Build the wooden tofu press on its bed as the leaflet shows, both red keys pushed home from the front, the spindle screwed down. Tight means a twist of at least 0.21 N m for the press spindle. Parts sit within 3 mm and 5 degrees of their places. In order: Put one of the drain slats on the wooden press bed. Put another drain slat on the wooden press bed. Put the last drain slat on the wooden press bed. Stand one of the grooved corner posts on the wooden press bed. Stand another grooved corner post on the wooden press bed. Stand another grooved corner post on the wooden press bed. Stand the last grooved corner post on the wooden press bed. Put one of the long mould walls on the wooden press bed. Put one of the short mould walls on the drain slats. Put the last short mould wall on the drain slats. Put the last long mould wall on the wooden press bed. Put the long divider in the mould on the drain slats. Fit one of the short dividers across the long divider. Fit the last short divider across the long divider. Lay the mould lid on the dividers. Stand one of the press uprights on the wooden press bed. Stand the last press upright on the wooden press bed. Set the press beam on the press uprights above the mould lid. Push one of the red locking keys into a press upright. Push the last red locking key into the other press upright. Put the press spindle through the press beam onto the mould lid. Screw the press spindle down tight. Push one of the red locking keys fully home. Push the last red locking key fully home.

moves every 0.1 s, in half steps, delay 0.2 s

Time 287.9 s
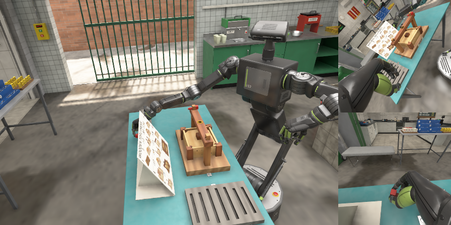C529 R434702548484582445404500527005t515532624i516559626m507544569r490540561l479539555e532661607 L617642436499600500592501462019t515470625i524436626m506436625r490459566l478461559e703616453

R506468502
R503484503m500500497l500501498
Rm500500497r499501499
R501496501
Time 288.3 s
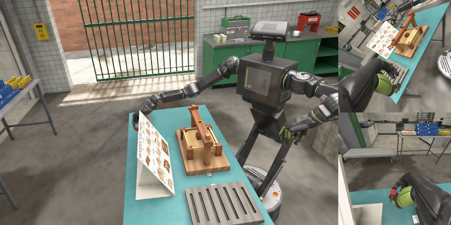C529 R436691549484582445404500528005t515532624i516559625m507544566r490540558l479540553e531660612 L617642436499600500592501462019t515470625i524436626m506436625r490459566l478461559e703616453

hold
Rm500501499r500501499l500501499
hold
Re495492503
Re488482513
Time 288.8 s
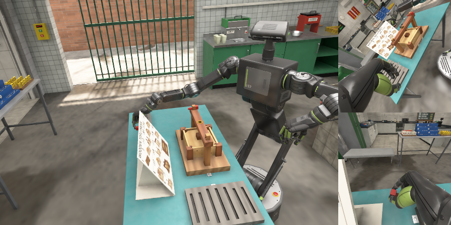C529 R436690549484582445404500527005t515532624i516559625m507544563r490541557l478541551e531659612 L617642436499600500592501462019t515470625i524436626m506436625r490459566l478461559e703616453

Re486474519
Re484472521
Re484470518
Re485470514
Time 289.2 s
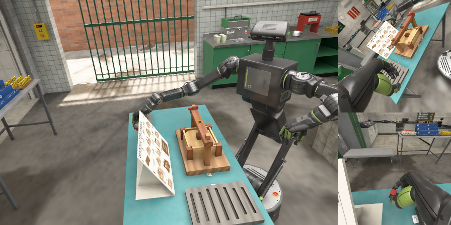C529 R436690549484582445404500527006t515532624i516559625m507545563r490542556l478541551e530656615 L617642436499600500592501462019t515470625i524436626m506436625r490459566l478461559e703616453

Re487468512
Re486468509
Re488470508
Re486468506
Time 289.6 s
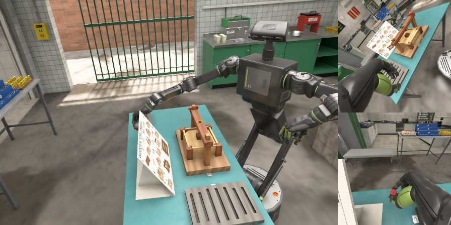C529 R436690548484582445404500528006t515532624i516559625m507545563r490542556l478541551e527650619 L617642436499600500592501462019t515470625i524436626m506436625r490459566l478461559e703616453

Re488468505
hold
hold
hold
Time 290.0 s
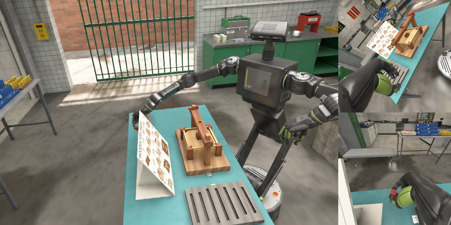C529 R436691548484582445404500527006t515532624i516559625m507545563r490542556l478541551e524643621 L617642436499600500592501462019t515470625i524436626m506436625r490459566l478461559e703617453

R522482506500494500500
R546464509500486500500
R567444514500478500500
R584432513499472499500e513462581
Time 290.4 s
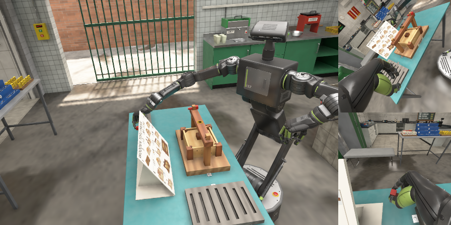C529 R438689549485582444403500526006t515532624i516559625m507545563r490542556l478541551e524642623 L617642436499600500592501462019t515470625i524436626m506436625r490459566l478461559e703616453

R594424514499468499500
R597424514500468500500
R597424511500466500500
R598426507500464497500
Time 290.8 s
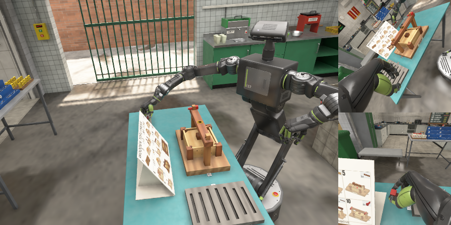C529 R455676551495582442400500508006t515532624i516559625m507545563r490542556l478541551e527635640 L617642436499600500592501462019t515470625i524436626m506436625r490459566l478461559e703616453

R603430498500462497500
R607436488500462500500
R606446474500460500500
R605454460499458499500
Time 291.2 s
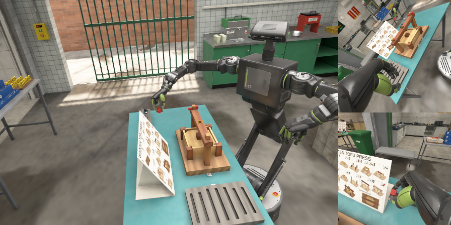C529 R476661552510582443402500483006t515532624i516559625m507545563r490542556l478541551e532628652 L617642436499600500592501462019t515470625i524436626m506436625r490459566l478461559e703616453

R604466446499456499500
R604476434500456500500e478500464
R599486427500458500500
R596492422500458500500
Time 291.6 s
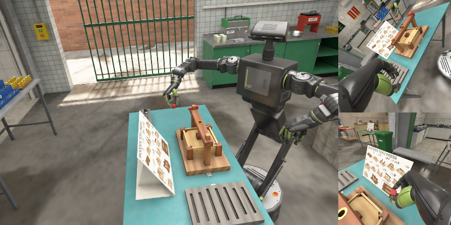C529 R499652544526582449411500455006t515532624i516559625m507545563r490542556l478541551e532626653 L617642436499600500592501462019t515470625i524436626m506436625r490459566l478461559e703616453

R593496419499458499500
R593496419499460499500
R593498419500460500500
R590498420500460500500
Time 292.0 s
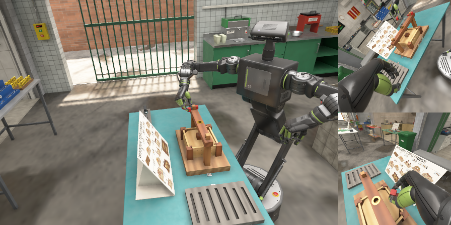C529 R518650530539582458427500432006t515532624i516559625m507545563r490542556l478541551e526628640 L617642436499600500592501462019t515470625i524436626m506436625r490459566l478461559e703616453

R591498418500460500500e484512395
R588500415499458499500e491508390
R578506415499452499500
R567512412499448501500
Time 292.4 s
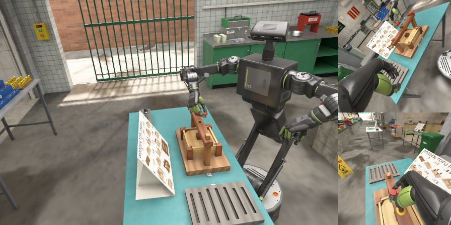C529 R541650510551582474454500411006t515532624i516559625m507545563r490542556l478541551e521632619 L617642436499600500592501462019t515470625i524436626m506436625r490459566l478461559e703616453

R546516418499450501500
R527522428500452500500
R514532451499462499500
R508540470497476500500
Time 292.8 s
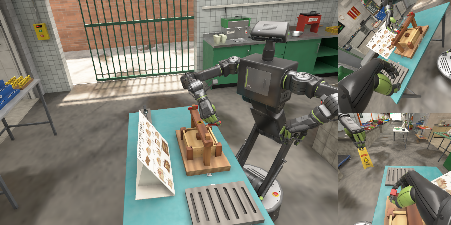C529 R555653491557582494489500401006t515532624i516559625m507545563r490542556l478541551e523635592 L617642436499600500592501462019t515470625i524436626m506436625r490459566l478461559e703617453

R502538489497488500500
R500524500
R500510503
R500502503
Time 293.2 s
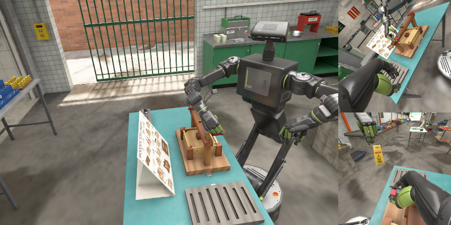C529 R557661483558582506510500401006t515532624i516559625m507545563r490542556l478541551e528638579 L617642436499600500592501462019t515470625i524436626m506436625r490459566l478461559e703617453

hold
hold
hold
hold
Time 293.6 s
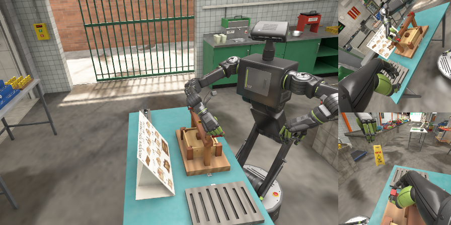C529 R557663483558582505510499401006t515532624i516559625m507545563r490542556l478541551e528640579 L617642436499600500592501462019t515470625i524436626m506436625r490459566l478461559e703617453

hold
R500496506
hold
Rt502515495i502487496r500501499
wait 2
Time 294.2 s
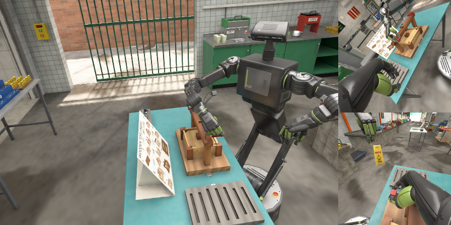C529 R557663484557582505510499401006t515532624i516559625m507545563r490542556l478541551e528639580 L617642436499600500592501462019t515470625i524436626m506436625r490459566l478461559e703617453

hold
hold
hold
hold
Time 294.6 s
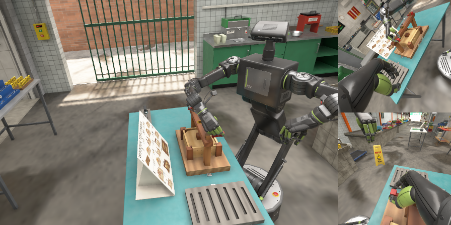C529 R557663484557582505510499401005t516533624i515560626m507545563r490543556l478541551e528639580 L617642436499600500592501462019t515470625i524436626m506436625r490459566l478461559e703617453

hold
R495500503496502502500
R489504503495502503500
R483504504496502502500
R480502501497502500500
R480504501
R485504502500500500500
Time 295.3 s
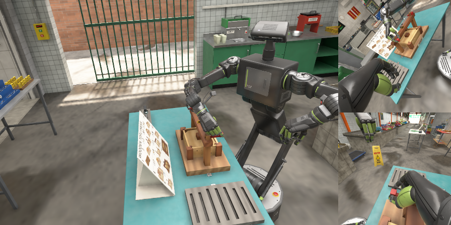C529 R556663484556583503509497400005t516533624i515560626m507545563r490543556l478542551e528640581 L617642436499600500592501462019t515470625i524436626m506436625r490459566l478461559e703617453

R490504502
hold
hold
hold
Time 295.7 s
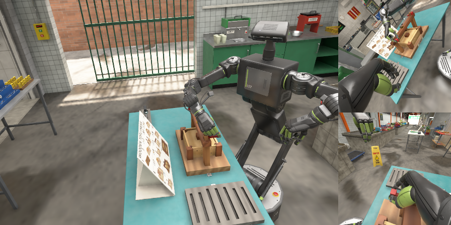C529 R552663483556583501509496400005t516533624i515560626m507545563r490543556l479541550e528640580 L618642436499600500592501462019t515470625i524436626m506436625r490459566l478461559e703617453

R496504504
R493504505
R493504502t502513496i503485495
R495504503
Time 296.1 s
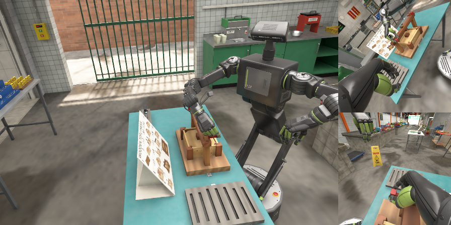C529 R551663483556583501509496400005t516533624i515560626m507545563r490543556l479541550e528640580 L617642436499600500592501462019t515470625i524436626m506436625r490459566l478461559e703617453

R497504503
hold
hold
R492502503
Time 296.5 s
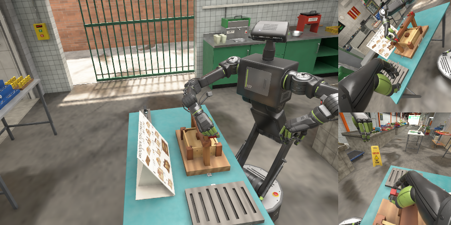C529 R550663483556583501509496400005t516533624i517560626m507545563r490543555l479541550e528640580 L617642436499600500592501462019t515470625i524436626m506436625r490459566l478461559e703617453

R483502501
R479502500
R477500501
R479500503
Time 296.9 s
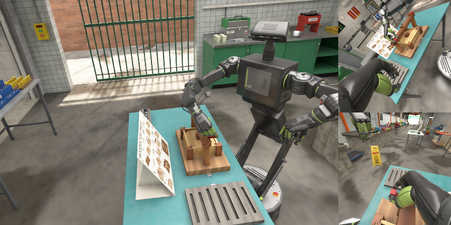C529 R549663483556583501509496400005t516532624i517560626m507545563r490543555l479541550e528640580 L618642436499600500592501462019t515470625i524436626m506436625r490459566l478461559e703617453

R480500501
R483500501
R490498502
R496496502
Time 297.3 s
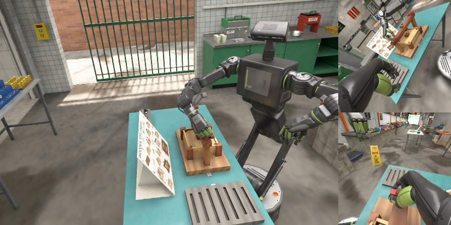C529 R543664482556583502509496400005t516532624i517560626m507545563r490543556l478541551e529639578 L617642436499600500592501462019t515470625i524436626m506436625r490459566l478461559e703617453

Re500492497
hold
hold
Rt500510497i501489496
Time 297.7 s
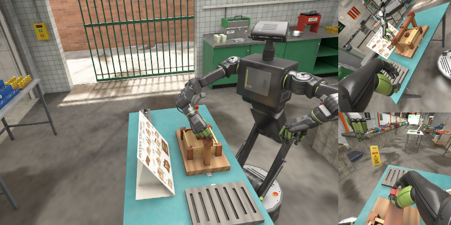C529 R542664482556583502509496400005t516532624i517560626m507545563r490543556l478541551e529638578 L617642436499600500592501462019t515470625i524436626m506436625r490459566l478461559e703616453

Rt500503499i500496499
Rt500499500i500501500
Rt500497500i500503500
Rt500495500i500505500
Rt499492500i499509499m500499505r500499504l500499503
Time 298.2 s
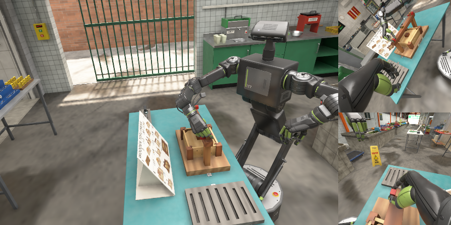C529 R542664482556583502509496400008t516531624i516561626m507545563r490543556l478541551e529638578 L617642436499600500592501462019t515470625i524436626m506436625r490459566l478461559e703616453

Rt499495500i499507499m500499506
Ri499504500m500500506r500498507l501498506
Rm499500506r500499504l500499503
Rm499500505
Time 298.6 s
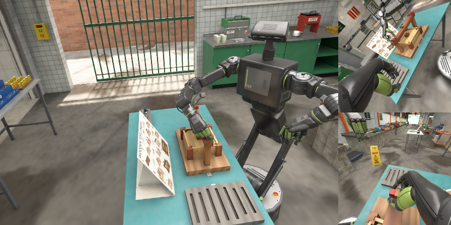C529 R542664482556583502509496400018t515524624i516570625m507544568r490542559l478540553e529638578 L617642436499600500592501462019t515470625i524436626m506436625r490459566l478461559e703616453

Ri500499500m500499504r500500502l500500502
R500494503m500500502
R500492503r500500502
Rm500500501r500500502l500500502
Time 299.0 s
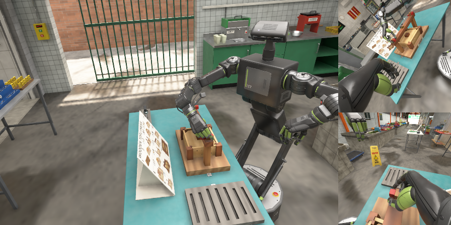C529 R542664482556583502509496400018t515524624i515570626m506543573r490541563l478539557e529638578 L617642436499600500592501462019t515470625i524436626m506436625r490459566l478461559e703616453

Rm500500501
Rl501500501
Rl501500501
R502494504
R502480504
R499462504
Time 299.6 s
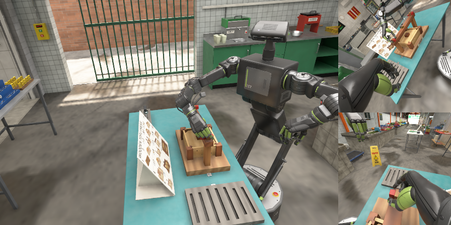C529 R542663482556583502509496400018t515524624i515570626m506543574r490541566l479539559e528637578 L617642436499600500592501462019t515470625i524436626m506436625r490459566l478461559e703616453

R499454504
R502456504
R502466504
R500478503
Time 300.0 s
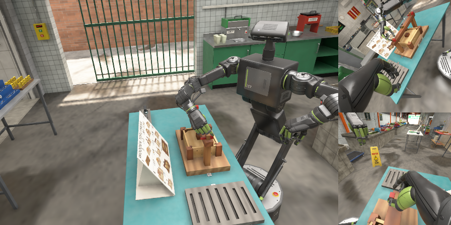C529 R542657482556583502509496400018t515524624i515570626m506543574r490541566l479539560e528634577 L617642436499600500592501462019t515470625i524436626m506436625r490459566l478461559e703616453

R500488503
hold
hold
hold
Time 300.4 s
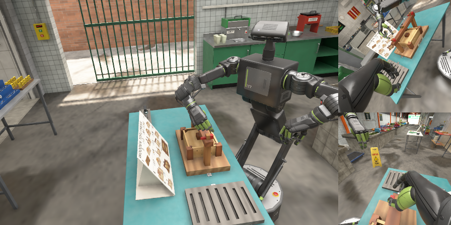C529 R542652482556583502509496400018t515524624i515570626m506543574r490541566l479539560e527632577 L617642436499600500592501462019t515470625i524436626m506436625r490459566l478461559e703616453

Rt500499501i500501500m500500501
Rt500492502i501510502m499501510
Rt499479502i501522502m498515535
Rt500471500i506529500m499537547
Rt500472497i506522497m499558538
Ri507515496m502544516
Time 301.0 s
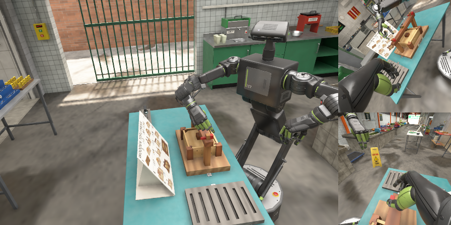C529 R542652482556583502509496400032t515516626i516581628m505544588r490541566l479539560e527632577 L617642436499600500592501462019t515470625i524436626m506436625r490459566l478461559e703616453

Rm502529502
Ri502504499m501512499
hold
Rm500502500
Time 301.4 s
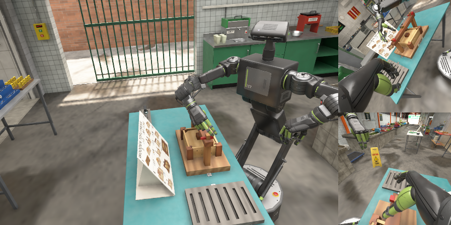C529 R542652482556583502509496400096t515489623i523604625m506598625r490541566l479539560e527632577 L617642436499600500592501462019t515470625i524436626m506436625r490459566l478461559e703616453

R496488510500502500500t500511501i500484501m500487500
R486472522500506503500m500487500
R466474547503514505500t500514501i500487500m500488500
R445496577508524509500t500512500i500488500m500488500e470490583
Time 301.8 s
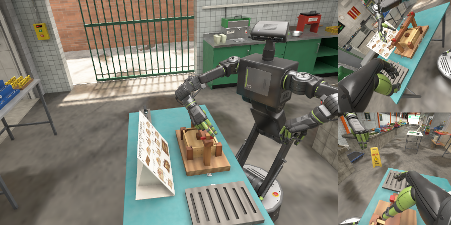C529 R542651483556583502508496400096t515490624i524602625m506604625r490541566l479539560e527632577 L617642436499600500592501462019t515470625i524436626m506436625r490459566l478461559e703616453

R429514598509530511500t500513500i500487500m500488500e469496604
R424516604511532512500t500513500i500487500m500488500e477492608
R424520604512532511500t500512500i500488500m500488500
R427518601512530511500t500510500i500495500m500488500
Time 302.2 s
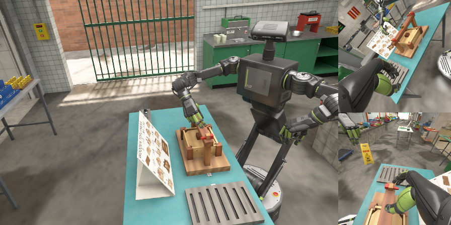C529 R531650496551586497492501400062t515507624i524582625m506586625r490541566l479539560e521630594 L617642436499600500592501462019t515470625i524436626m506436625r490459566l478461559e703616453

R427520601513530509500t500509500i500495500m500493500
R425518599513532509500t500503500i500497500m500495500
R424518601513532509500t500503500
R424518601515530508500e511486569
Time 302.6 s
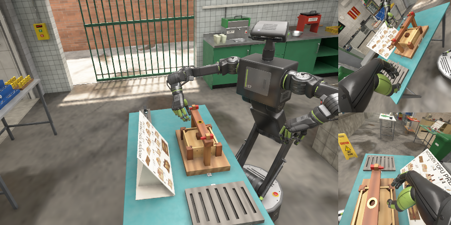C529 R514655518543590493468508405037t515520624i524572625m506572625r490541566l479539560e520629616 L617642436499600500592501462019t515470625i524436626m506436625r490459566l478461559e703616453

R424518601516530506500t501507498i499497499m500497499r500500499l500500498e514486563
R425518599514532505500t500502500i500499500m500499500r500499500l500500499e513484554
R425520599514532505500t501507498i500496499m500497499r500500499l500500499
R422518600516532506500t500500501i500501500m501500500r500500501l500500501
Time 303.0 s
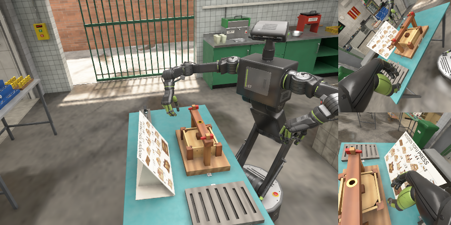C529 R497659540536593494446515417030t515524624i524569625m506569625r490541566l479539559e522626632 L617642436499600500592501462019t515470625i524436626m506436625r490459566l478461559e703616453

R425520599517532505500t500498501m500501501
R425520599516532503500m500502501
R422520600516532503500
R424520598517530502500
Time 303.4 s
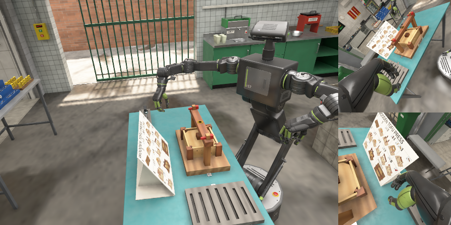C529 R483663558532595496430521432025t516528624i524567625m506568624r490540565l479539559e526625641 L617642436499600500592501462019t515470625i524436626m506436625r490459566l478461559e703616453

R425520597517530499500i500500501
R424518598517532499500e494490489
R425518597517532499500
R426516595516530500500
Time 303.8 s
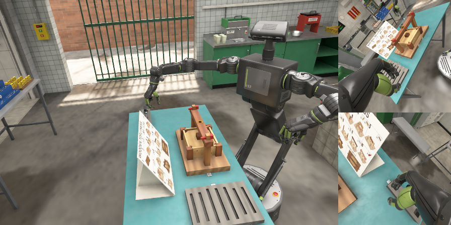C529 R463669582531595500415528456030t515525625i523569625m506569625r490540566l479539560e526624643 L617642436499600500592501462019t515470625i524436626m506436625r490459566l478461559e703616453

R437520580514526499500
R451526561511520499500
R468528539508514499500
R487524518
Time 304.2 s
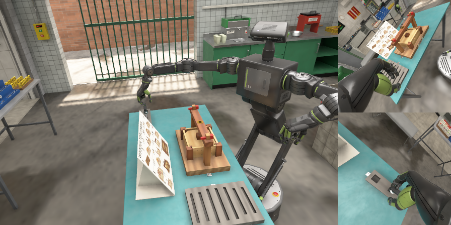C529 R448673602533594503408533480030t515524625i523569626m506570625r490540566l479539560e524623637 L617642436499600500592501462019t515470625i524436626m506436625r490459566l478461559e703617453

R498516506
R501506501
hold
hold
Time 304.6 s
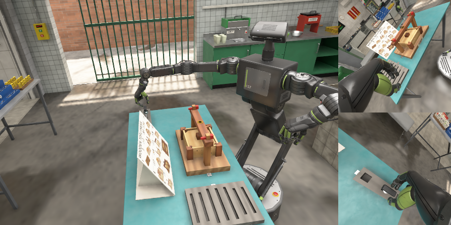C529 R443679608534594504407535487030t515524625i523569626m506570625r490540566l479539560e522625632 L617642436499600500592501462019t515470625i524436626m506436625r490459566l478461559e703617453

hold
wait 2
R504498498
R504498498
R503498500
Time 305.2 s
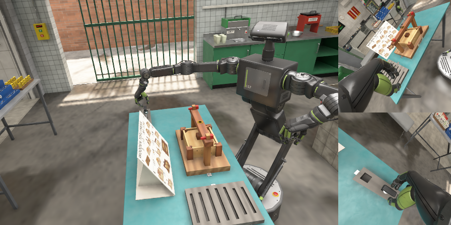C529 R443679608534594505407534487030t515524625i523569626m506570625r490540566l479539560e522625632 L617642436499600500592501462019t515470625i524436626m506436625r490459566l478461559e703617453

hold
hold
R503518500
R503538503501502501500t500506500i500494500m500495500
R503538503
